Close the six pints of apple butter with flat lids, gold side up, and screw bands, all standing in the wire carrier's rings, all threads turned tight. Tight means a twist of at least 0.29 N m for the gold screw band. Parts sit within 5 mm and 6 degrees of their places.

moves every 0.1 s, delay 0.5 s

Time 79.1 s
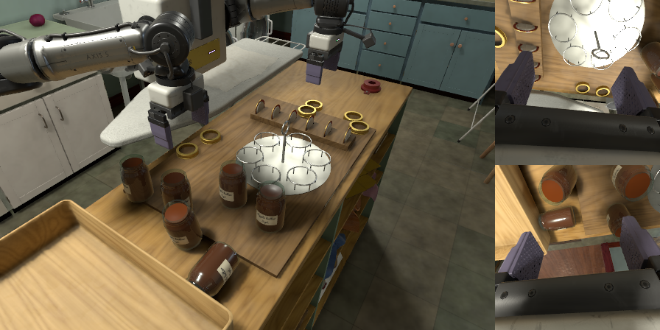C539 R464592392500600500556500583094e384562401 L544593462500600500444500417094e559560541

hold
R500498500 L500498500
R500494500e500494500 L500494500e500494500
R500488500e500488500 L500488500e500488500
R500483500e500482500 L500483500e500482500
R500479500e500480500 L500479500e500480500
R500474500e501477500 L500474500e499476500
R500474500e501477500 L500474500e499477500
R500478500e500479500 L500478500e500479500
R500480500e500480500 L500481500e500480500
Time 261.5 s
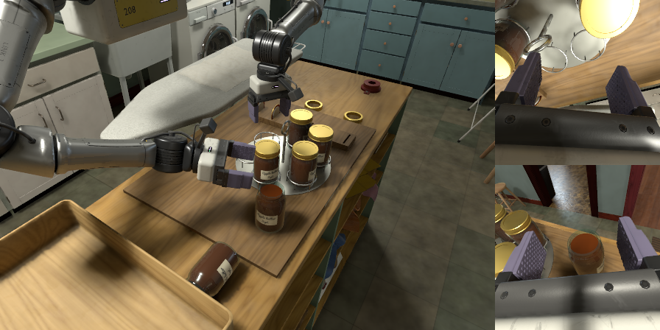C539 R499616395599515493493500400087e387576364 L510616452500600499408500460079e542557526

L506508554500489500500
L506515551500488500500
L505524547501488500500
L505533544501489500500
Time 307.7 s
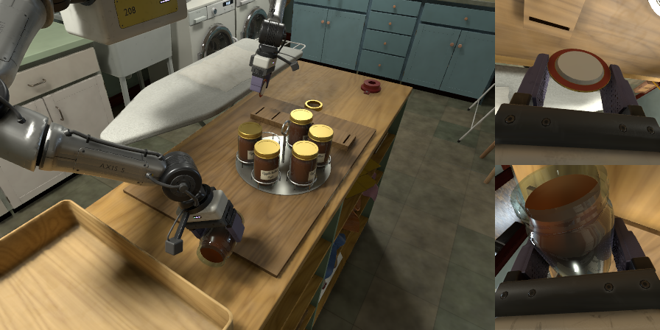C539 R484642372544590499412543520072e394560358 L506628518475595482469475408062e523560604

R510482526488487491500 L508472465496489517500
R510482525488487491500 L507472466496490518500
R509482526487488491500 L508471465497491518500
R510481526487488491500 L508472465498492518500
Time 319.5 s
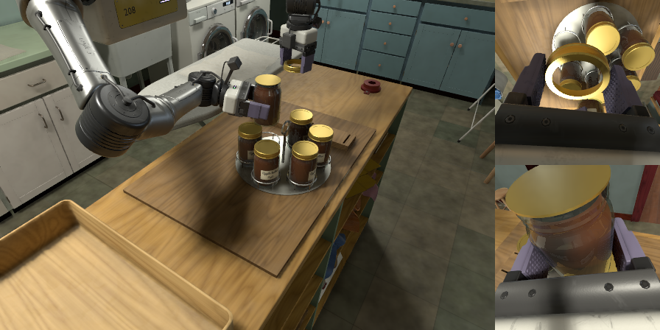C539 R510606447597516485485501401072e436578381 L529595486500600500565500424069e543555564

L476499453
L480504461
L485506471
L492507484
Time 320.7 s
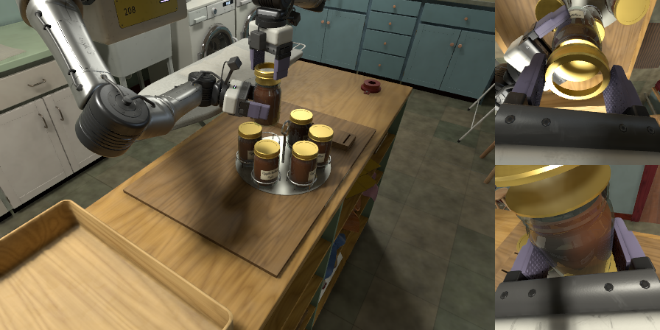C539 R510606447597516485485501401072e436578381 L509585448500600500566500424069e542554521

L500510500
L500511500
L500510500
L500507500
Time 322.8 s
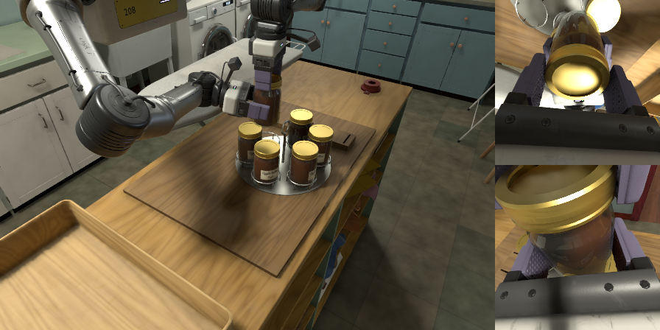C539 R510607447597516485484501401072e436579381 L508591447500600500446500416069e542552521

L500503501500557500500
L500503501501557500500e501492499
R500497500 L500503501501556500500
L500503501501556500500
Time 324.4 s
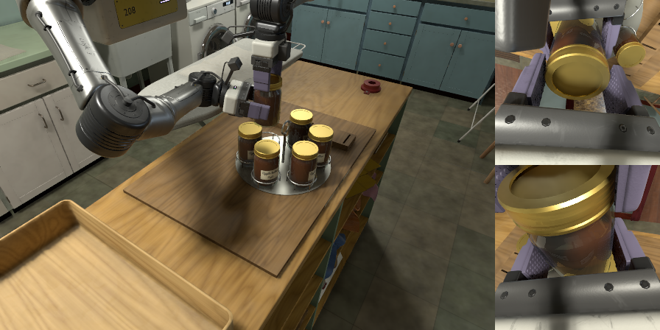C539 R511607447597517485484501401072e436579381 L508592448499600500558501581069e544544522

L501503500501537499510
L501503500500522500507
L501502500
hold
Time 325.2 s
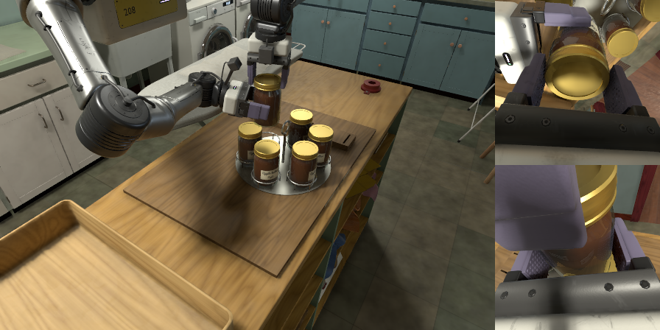C539 R511607447597516485484500401072e436578381 L508592448499600500596501471071e544541521

L500499500501468500500
L500499500500455500500
L500499500500447499500
L500500500500444499500e500501500
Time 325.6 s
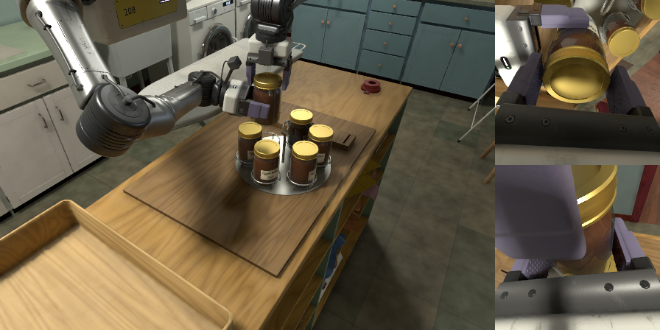C539 R510606447598516485485500401072e436578381 L509593448499600501596501472076e544541521

L500500499500444499500
L500499500500444500500
L499499500500444500500
L500499500500444499500
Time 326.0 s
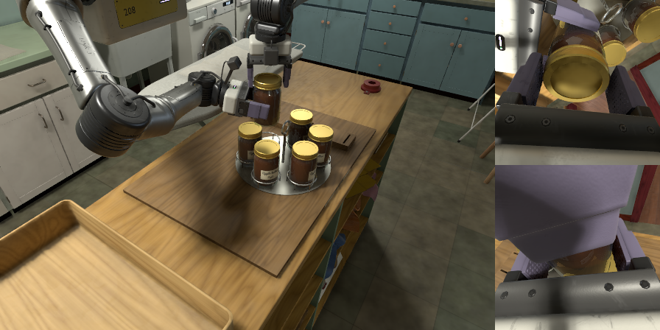C539 R510606447597516485484500401072e436578381 L508592448499600501598500520076e544543521

L500500499501444499500
L500500499501444500500e499502498
L500500499500444500500
L501499500500444499500
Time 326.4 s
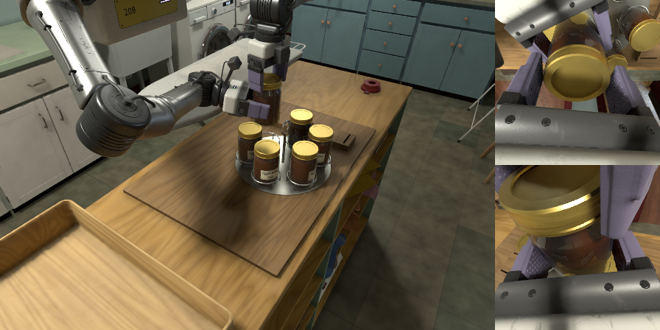C539 R510606447597516485484500401072e436578381 L508592448499600501561500579076e544544521

L501500500500444499500
L501500500500444499500
L500500499500444500500e499504499
L500499500500444500500
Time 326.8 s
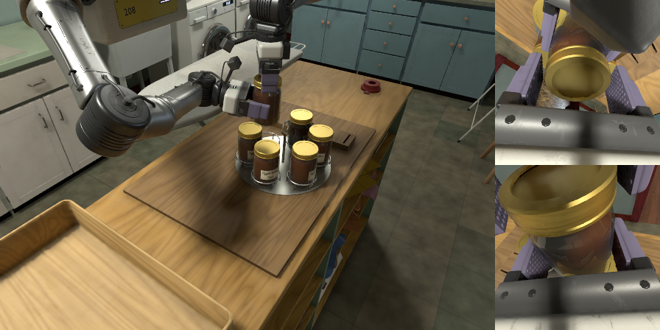C539 R510606447597516485484500401072e436578381 L508592448499600501476499597076e543546521

L501499500501444500500
L501500500501444499500
L501500499500444499500
L500499500500444499500e499503499
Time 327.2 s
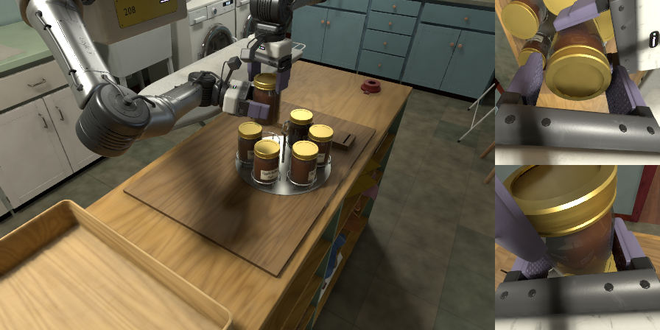C539 R510606447597516485484500401072e436578381 L508592448500600501414500550076e543548521

L501499500500444500500
L501499500500444500500
L500500500500444500500
L500500501500443499500
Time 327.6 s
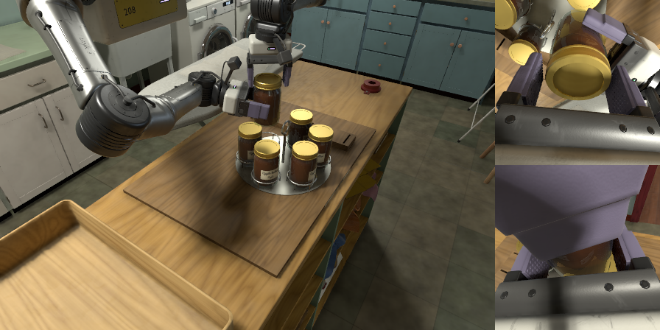C539 R510606447597516485484500401072e436578381 L508592447500600501404500473076e543551521

L500500500500443499500e499505500
L500499500500444499500
L500499500501446500500
L500500500500453500500
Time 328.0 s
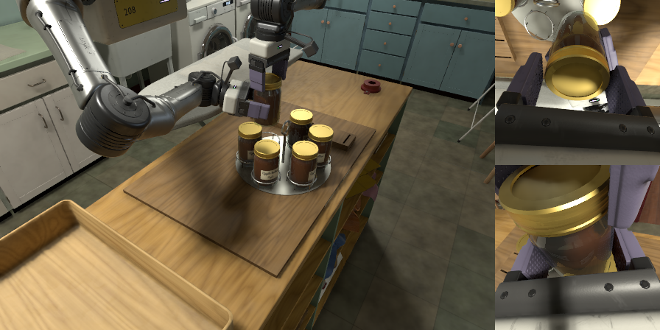C539 R510606447597516485484500401072e436578381 L509592447499600501453500412076e542553521

L501500500500463500500
L501500500500479500500
L500500500500492500500
hold
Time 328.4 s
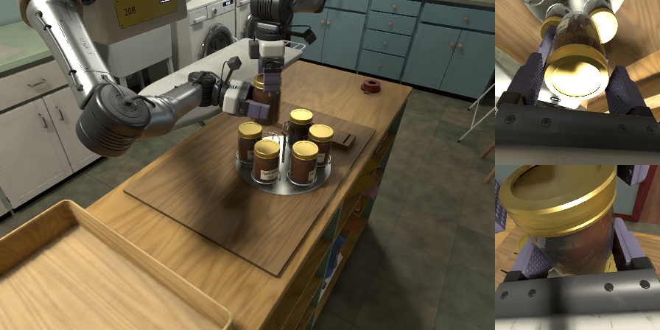C539 R510606447597516485484500401072e436578381 L508591448500600501530501405076e542556521

L500500500500500500481
hold
hold
hold
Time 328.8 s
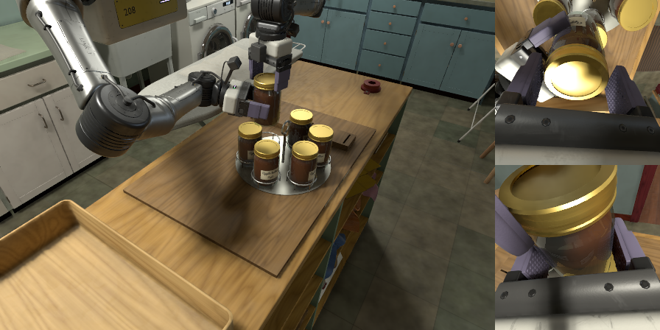C539 R510606447597516485484500401072e436578381 L509592448499600501568501427076e541558521

hold
hold
hold
hold
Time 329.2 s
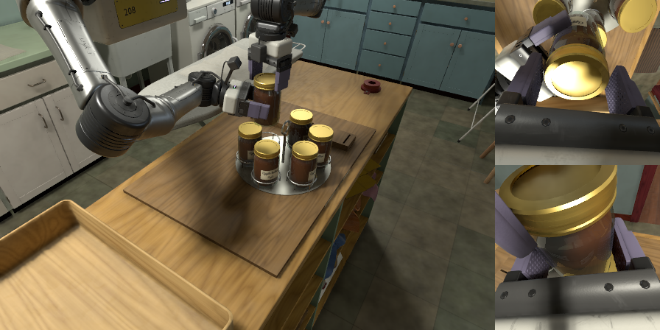C539 R510606447597516485484500401072e436578381 L508592448499600501569501428075e541558521

L501499500500517500500
L501500499500534500500e502492500
L501500499500546500500
L500500499500551500500
L500500500499554500500
L500500500500555501500
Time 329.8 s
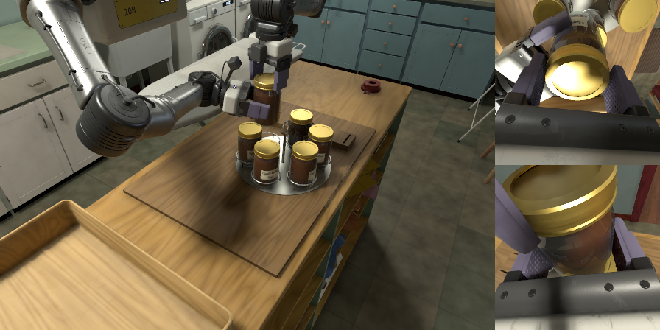C539 R510606447597516485484500401072e436578381 L508592448499600501569501427070e541558521

L500500500500555501500
L500499499500555501500e502490499
L500500499500555501500
L500500500500554501500
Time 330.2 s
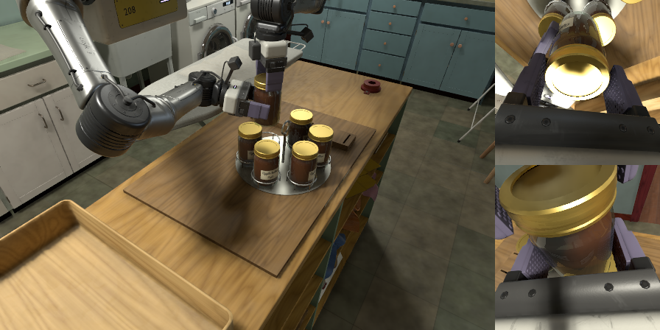C539 R510606447597516485484500401072e436578381 L509592448500600501507501400070e542554521

L500499500500555501500
L500499500500555501500
L500500500500555501500
L500500500500555501500e501493500
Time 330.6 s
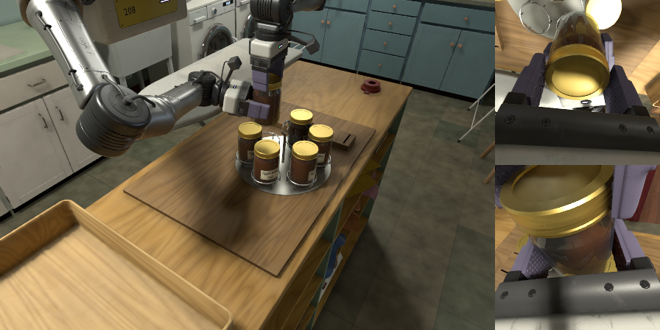C539 R510606447597516485484500401072e436578381 L508592448500600501442500418070e542552521

L500500500500555501500
L500499500500554501500
L500500500501555501500
L500500501501555501500
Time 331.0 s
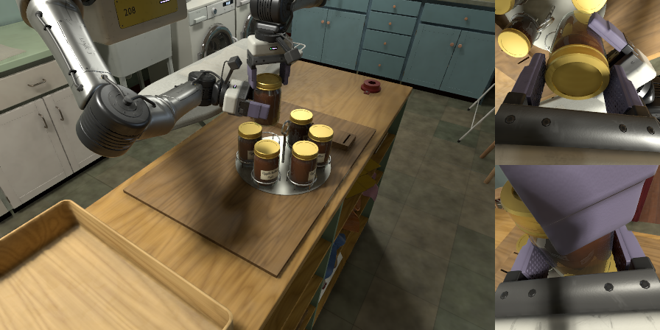C539 R510606447597517485484500401072e436578381 L508592447500600501400500493070e543550521

L500500501501555501500e501491499
L500499501501555501500
L500499501501555501500
L500499500501555501500
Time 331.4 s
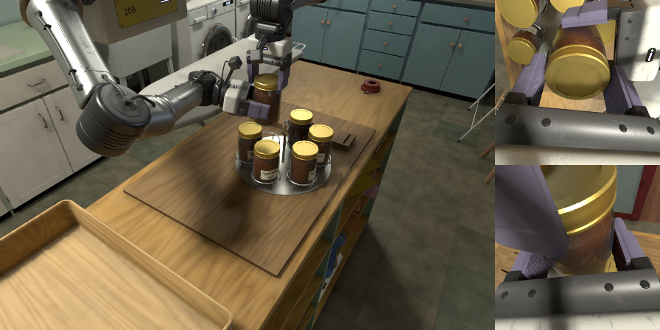C539 R511606447597517485484500401072e436578381 L508592447500600500424500565070e543547521

L501500501501554500500
L501500501501554500500
L501500501501555500500
L501500501501557499500e500493498
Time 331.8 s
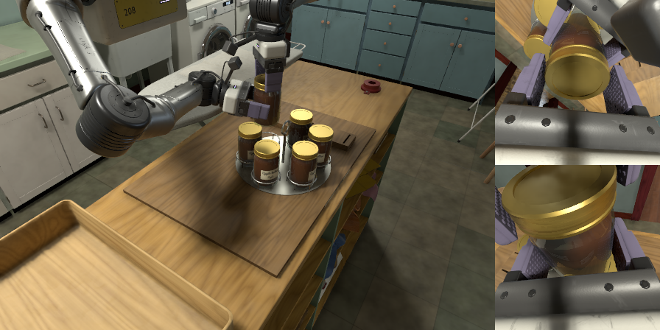C539 R511606447597517485484501401072e436578381 L508592448500600500493500600070e544545521

L501500500500557500500
L501500501500556500500
L500500500500545500500
L500500501500533500500
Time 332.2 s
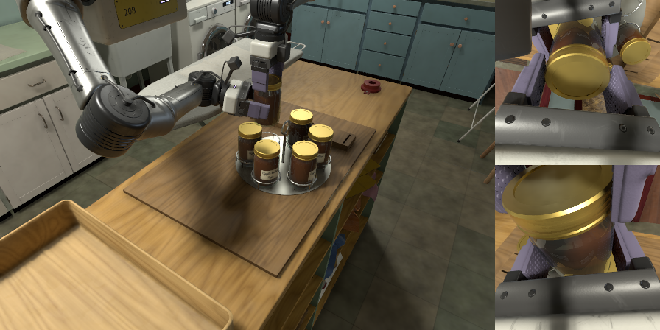C539 R510606447597516483483500401072e436579381 L508592448499600500563501578071e544544521

L501500500500519500500
L501500500
hold
hold
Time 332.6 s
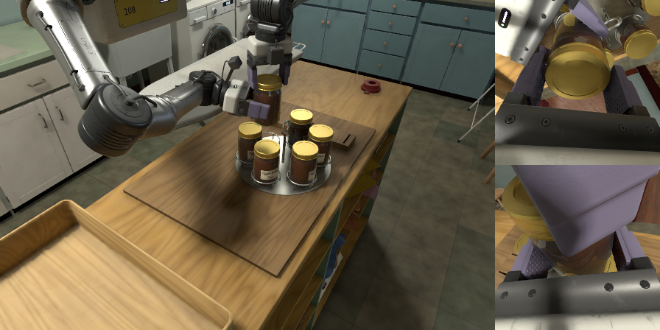C539 R511606447597517481481499402072e437579382 L508592448499600501599501514071e544542521

R500499501501497499515
hold
L500500500500503500500
hold
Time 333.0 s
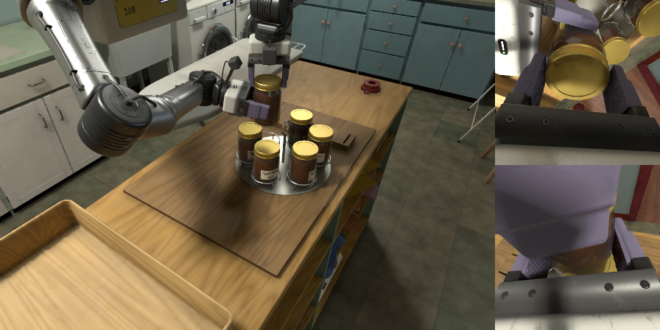C539 R511606447597517482482500402072e437579381 L508592448500600501600501494069e544542521

hold
hold
R499501500
R496501500
R491500501
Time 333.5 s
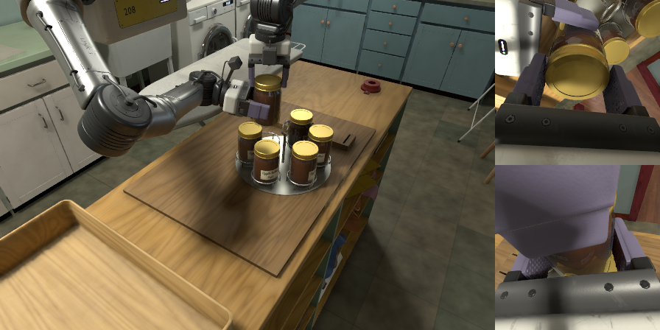C539 R511606447597516483483500401081e436578381 L508593448500600501600501492069e544542521

R483500501
R475500499 L501497501
R469500492e482499488 L501498505500499500500
R467500483 L501498512500498500500
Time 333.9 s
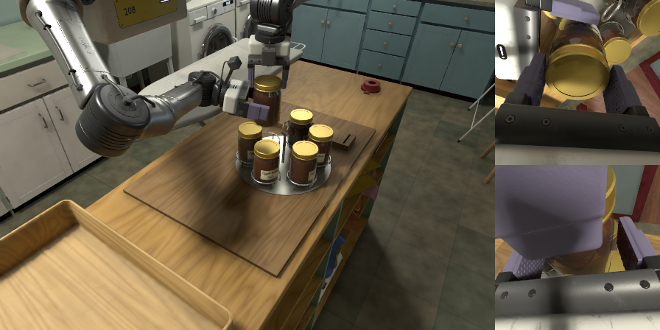C539 R510606447598516485485500401087e436578381 L508593448500600501600501491069e544542521

R470500476 L503498523500496500500
R475500475 L504498535500494500500
R483500481 L505499545501493500500e508496544
R490500487 L506500549501492500500e506496548
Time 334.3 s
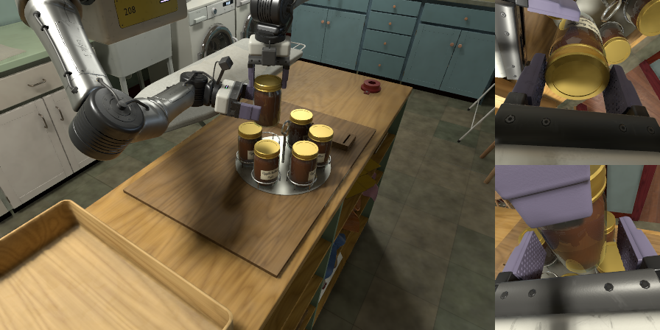C539 R502606447598516485485501401087e430579378 L508593448500600501600501492069e544542522

R496500494 L506506545501491500500e503499544
L504515537500491500500e500507538
L502528524500492500500
L501538513501492500500
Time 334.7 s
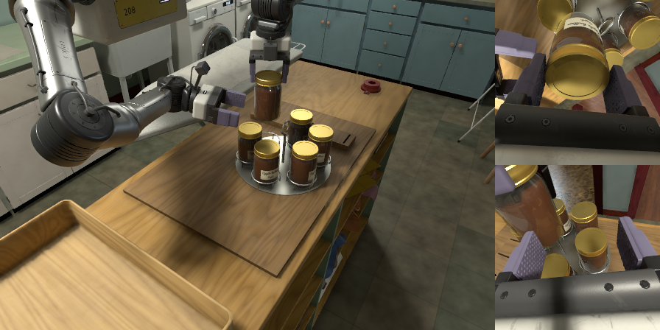C539 R490606438598516485485501401087e418576370 L509593459499600501600501498069e546542535

L501545505501491500500
L501545501500491500500
L500539500500492500500
L500531500501494500500
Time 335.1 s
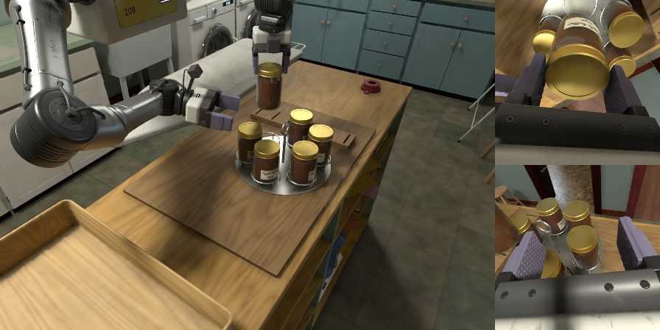C539 R488606436598516485485501401087e416575369 L511597477499600501599500510069e547545550

L500519500501495500500
L500510500500497500500
hold
hold
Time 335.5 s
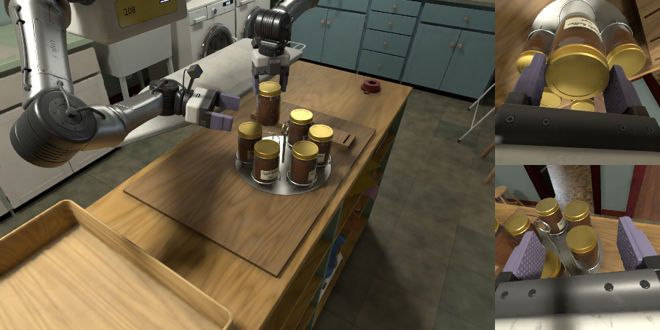C539 R488606436598516485485501401087e416575369 L512616479499600501597500523069e545556551

L501498500
hold
hold
L500500500
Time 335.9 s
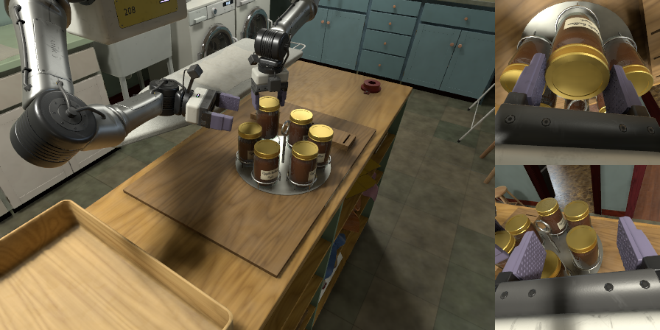C539 R488606436598516485485501401087e416575369 L511625479499600502596500529069e544560551

L500503499
L500510499
L500514499
L500516500
L500514500
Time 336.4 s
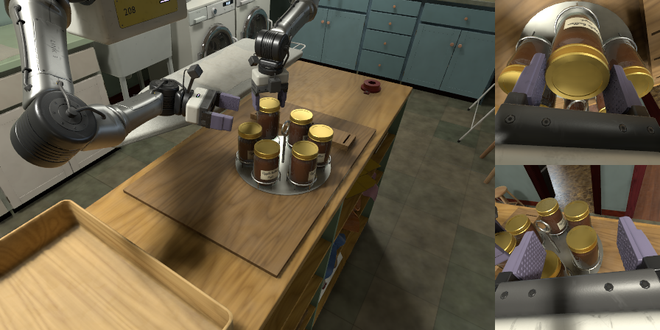C539 R488606436598516485485501401087e416575369 L511625479499600502596500528069e544560551

L500509500
L501504500
hold
hold
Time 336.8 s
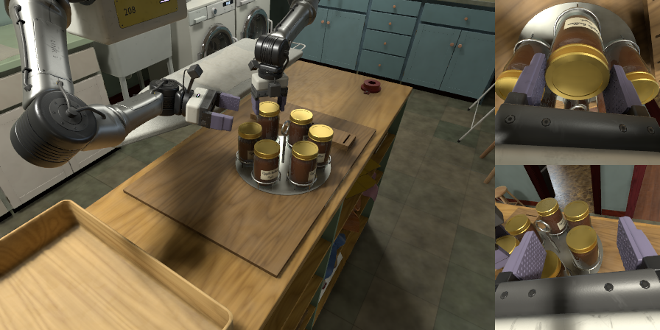C539 R488606436598516485485501401087e416575369 L511630479499600502596500528069e543563550

hold
L500500501501500500510
hold
hold
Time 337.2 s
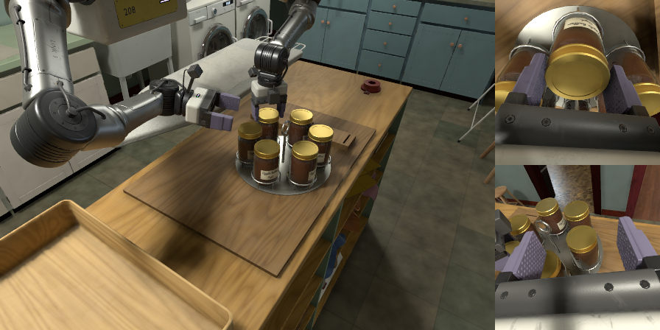C539 R489606436598516485485501401087e416575369 L511634478499600502596501528069e542564550

hold
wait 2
L500496500
L500490500
L500478500
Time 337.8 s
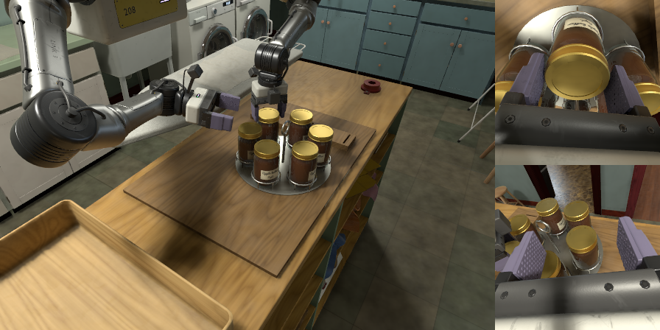C539 R489606436598516485485501401087e416575369 L511634479499600502596500528079e542564550

L500463499
L501453499
L501451500
L500458500
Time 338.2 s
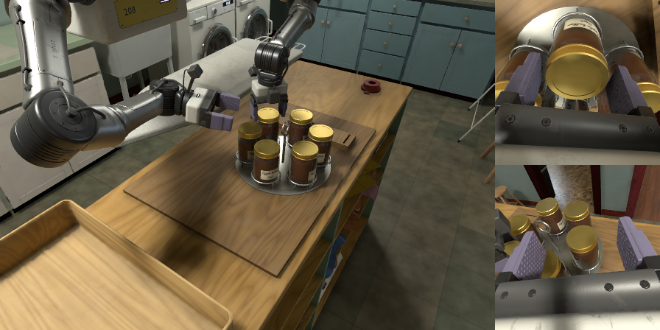C539 R489606435598516485485501401087e416575369 L511632479499600502596500528079e543563550

L500470500
L500484500
hold
L499499500
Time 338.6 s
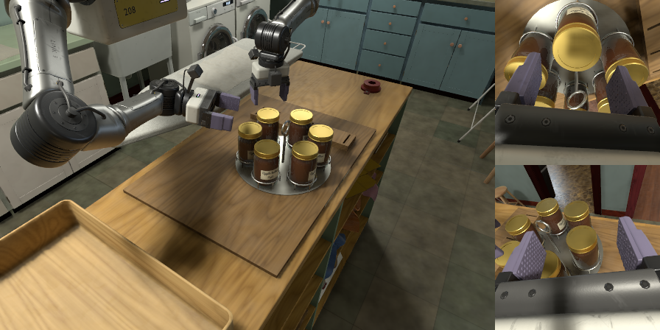C539 R489606435598516485485501401087e416575369 L512615479499600502596500528079e545555551

hold
hold
hold
hold
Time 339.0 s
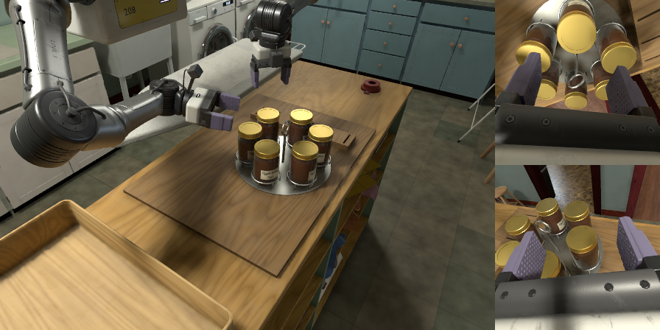C539 R489606435598516485485501401087e416575369 L512606479499600502596500528079e546550551

hold
hold
hold
hold
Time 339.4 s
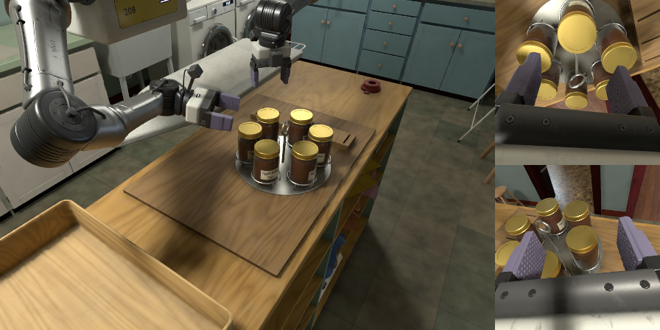C539 R489606435598516485485501401087e416575369 L511606479499600502596500528079e546550551

hold
hold
hold
hold
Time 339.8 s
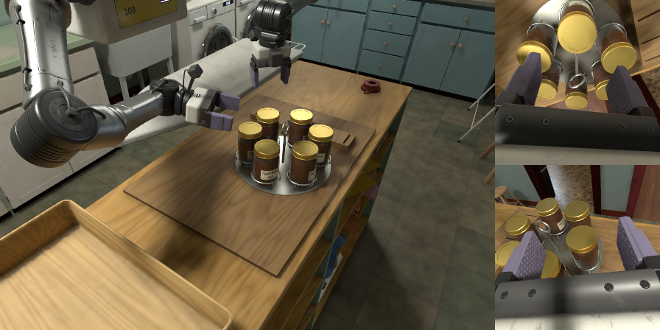C539 R489606435598516485485501401087e416575369 L511606479499600502596500528079e546550551

done
